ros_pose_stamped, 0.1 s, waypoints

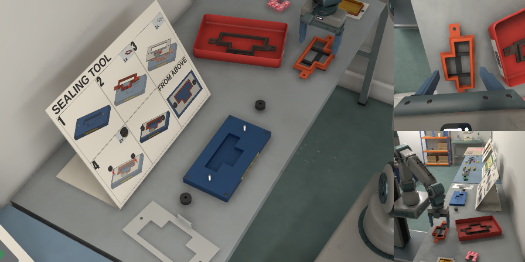R 475 -363 57, 0 1 -100, 100 8 0, 87. Base. Camera -48 834 1194, 41 -50 -76, -80 -60 -3
pose: {position: {x: 0.4749, y: -0.3635, z: 0.0566}, orientation: {x: -0.677, y: -0.736, z: -0.003, w: 0.002}}
gripper: {position: 0.0865}
base: {forward: 0.0000, left: 0.0000, turn_left: 0.000}

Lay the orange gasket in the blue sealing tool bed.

pose: {position: {x: 0.4725, y: -0.3626, z: 0.0311}, orientation: {x: -0.674, y: -0.739, z: -0.003, w: 0.002}}
base: {forward: 0.0000, left: 0.0000, turn_left: -0.001}
